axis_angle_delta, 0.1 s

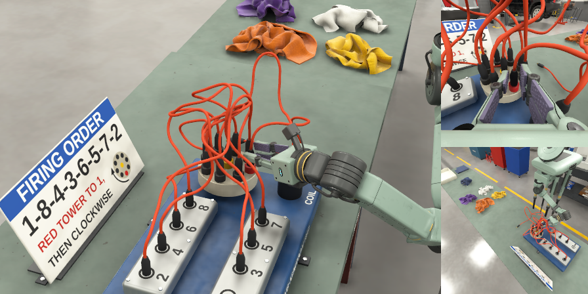R 561 398 150, 86 -38 -33, -40 -92 1, 23. Base. Camera 155 1399 911, 36 -74 -57, -90 -44 0

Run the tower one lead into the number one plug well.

position: -0.3 0.1 0.0; rotation: -0.61 0.79 -0.10 0.1; gripper: 3.0
base: 0.0 0.0 0.0
